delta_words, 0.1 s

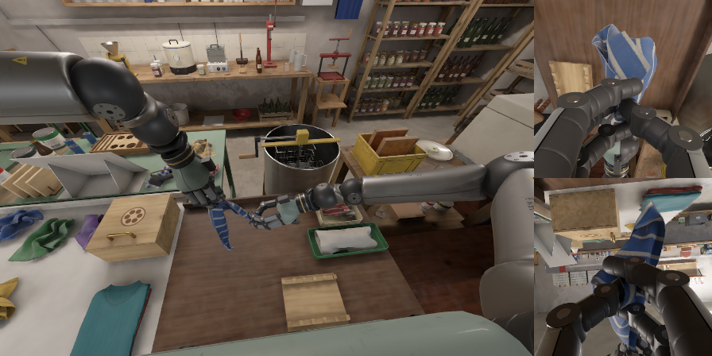R -40 511 302, -92 38 -11, 11 -1 -99, 0, tips 0 -1 142, 23 -8 142, 0 12 150, -23 -8 143. L -143 389 289, 23 97 2, -11 1 99, 0, tips 0 5 144, 23 7 143, 0 -11 149, -23 5 143. Base. Camera 778, 0 73 69, 100 0 0

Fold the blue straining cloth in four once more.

R right 0t500512493i500500500m500481492r500500500 L right 0t500486493i500500500m500517493r500500500 B500500500
